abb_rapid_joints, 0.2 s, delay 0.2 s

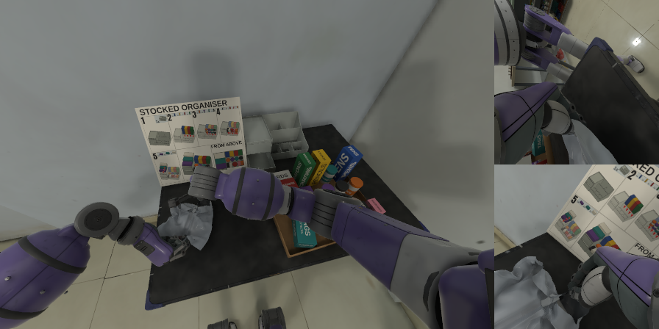R joints 66 11 -70 95 16 -77 59, 468 92 799, -7 6 -100, 97 24 -6, 0, tips 17 45 122, 24 53 125, 6 51 123, -10 43 56. L joints 32 52 -30 115 86 -78 -142, 333 149 796, 40 -49 -77, 90 36 24, 0, tips 10 -43 125, 24 -46 124, 6 -53 127, -10 -43 56. Torso joints 440. Base. Head -11 50. Camera 158 -14 1319, 63 -12 -77, -18 -98 0
T_ROB_R: MoveAbsJ [65.5,11.0,-69.5,95.2,15.7,-77.4,59.2], vmax, fine, tool0;
T_ROB_R: g_MoveTo 0.0;
T_ROB_R: Set_thumb [17.3,45.1,121.8];
T_ROB_R: Set_index [23.5,53.2,124.6];
T_ROB_R: Set_middle [6.0,51.2,123.4];
T_ROB_R: Set_ring [-10.0,42.8,56.1];
T_ROB_L: MoveAbsJ [31.5,52.1,-30.4,114.5,86.5,-77.8,-142.4], vmax, fine, tool0;
T_ROB_L: g_MoveTo 0.0;
T_ROB_L: Set_thumb [10.4,-42.5,125.2];
T_ROB_L: Set_index [24.1,-45.9,124.3];
T_ROB_L: Set_middle [6.3,-52.8,127.2];
T_ROB_L: Set_ring [-10.0,-42.8,56.1];
Set_torso [440.1];
Set_base [0.0,0.0,0.0];
Set_head [-10.6,50.0];

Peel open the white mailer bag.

T_ROB_R: MoveAbsJ [66.1,11.2,-68.8,93.8,16.5,-76.4,58.1], vmax, fine, tool0;
T_ROB_R: g_MoveTo 0.2;
T_ROB_R: Set_thumb [18.4,64.8,112.0];
T_ROB_R: Set_index [20.7,41.7,119.5];
T_ROB_R: Set_middle [5.7,42.9,118.6];
T_ROB_R: Set_ring [-9.9,42.1,56.6];
T_ROB_L: MoveAbsJ [31.4,52.2,-30.4,114.6,86.5,-77.9,-142.4], vmax, fine, tool0;
T_ROB_L: Set_thumb [18.2,-75.8,110.6];
T_ROB_L: Set_index [18.8,-33.9,118.6];
T_ROB_L: Set_middle [4.3,-34.8,117.3];
T_ROB_L: Set_ring [-10.0,-42.1,55.8];
Set_base [0.0,-0.2,0.0];
